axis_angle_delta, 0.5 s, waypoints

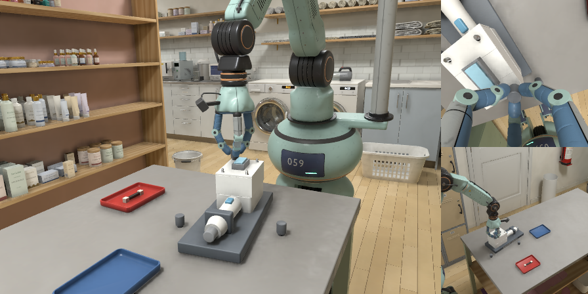R 432 -59 934, 1 0 -100, -81 -59 0, 14, tips 0 -15 146, 13 7 146, -13 8 145. Base. Camera 1119 284 1145, -84 -47 -26, -48 88 -3

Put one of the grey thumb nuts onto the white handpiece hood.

position: -0.2 0.1 0.3; rotation: 0.01 0.00 -1.00 16.8; gripper: 2.3; thumb: 0.0 -0.5 0.0; index: 0.5 0.3 0.0; middle: -0.4 0.3 0.0
base: 0.0 0.0 0.0
